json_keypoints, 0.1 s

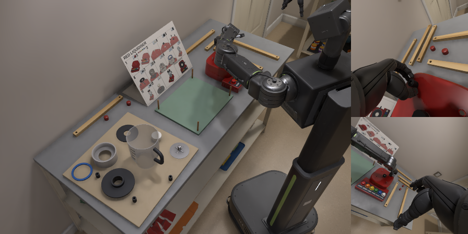R 449 -155 1286, 0 0 -100, 94 35 0, 81, tips 13 -10 103, 18 89 104, 3 90 105, -11 90 102, -24 88 86. L 707 47 962, 0 0 -100, -100 4 0, 25, tips 12 -21 104, 20 -58 105, 6 -58 105, -8 -34 53, -18 -34 48. Base. Camera -583 884 2051, 62 -26 -74, -40 -92 -1
{"right": {"points": [449.1, -155.5, 1405.6, 401.9, -172.9, 1285.6, 496.2, -137.9, 1285.6], "thumb": [12.5, -10.4, 103.3], "index": [17.7, 89.1, 104.2], "middle": [3.3, 89.7, 105.3], "ring": [-10.6, 90.0, 102.2], "little": [-23.7, 87.9, 85.7]}, "left": {"points": [707.3, 47.2, 1082.2, 684.6, 48.2, 962.2, 729.2, 46.3, 962.1], "thumb": [12.1, -20.9, 104.0], "index": [20.5, -58.4, 104.9], "middle": [5.6, -58.0, 104.8], "ring": [-8.1, -33.9, 53.1], "little": [-18.5, -34.1, 47.5]}, "base": [0.0, 0.0, 0.000]}

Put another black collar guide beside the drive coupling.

{"right": {"points": [449.0, -155.5, 1405.6, 401.7, -172.9, 1285.6, 496.1, -137.9, 1285.6], "thumb": [12.5, -10.3, 103.3], "index": [17.8, 89.0, 104.3], "ring": [-10.6, 89.9, 102.2]}, "left": {"points": [704.7, 51.4, 1100.3, 681.8, 52.3, 980.4, 726.6, 50.7, 980.2], "thumb": [12.3, -20.6, 104.1], "index": [20.5, -58.5, 104.9], "middle": [5.5, -57.4, 104.7], "ring": [-8.1, -33.9, 54.4], "little": [-18.2, -34.5, 47.9]}}
